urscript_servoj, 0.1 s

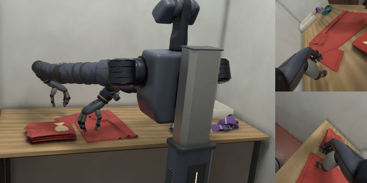R joints 67 -11 -91 92 57 -58 16, 300 267 60, 0 0 -100, 2 100 0, 36, tips 15 22 124, 21 72 125, 4 72 125, -13 73 122, -28 75 109. L joints 77 33 -71 26 111 -94 -104, 629 344 82, 0 0 -100, 10 99 0, 40, tips 15 -19 125, 21 -74 126, 4 -74 125, -13 -75 121, -28 -77 109. Torso joints 649. Base. Camera -1074 692 610, 88 -41 -24, -41 -91 7
servoj([1.1625, -0.1898, -1.5948, 1.6134, 1.0034, -1.0177, 0.2836]) # right
rq_move(160) # right
set_thumb([0.015, 0.022, 0.124]) # right
set_index([0.021, 0.072, 0.125]) # right
set_middle([0.004, 0.072, 0.125]) # right
set_ring([-0.013, 0.073, 0.122]) # right
set_little([-0.028, 0.075, 0.109]) # right
servoj([1.3400, 0.5682, -1.2463, 0.4571, 1.9332, -1.6408, -1.8069]) # left
rq_move(149) # left
set_thumb([0.015, -0.019, 0.125]) # left
set_index([0.021, -0.074, 0.126]) # left
set_middle([0.004, -0.074, 0.125]) # left
set_ring([-0.013, -0.075, 0.121]) # left
set_little([-0.028, -0.077, 0.109]) # left
set_torso([0.649])
set_base([0.000, 0.000, 0.0000])

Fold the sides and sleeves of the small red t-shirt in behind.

servoj([1.1619, -0.1888, -1.5928, 1.6106, 1.0106, -1.0153, 0.2754]) # right
rq_move(159) # right
set_thumb([0.015, 0.021, 0.124]) # right
set_index([0.021, 0.073, 0.125]) # right
set_little([-0.028, 0.074, 0.109]) # right
rq_move(150) # left
set_base([0.000, 0.000, -0.0001])
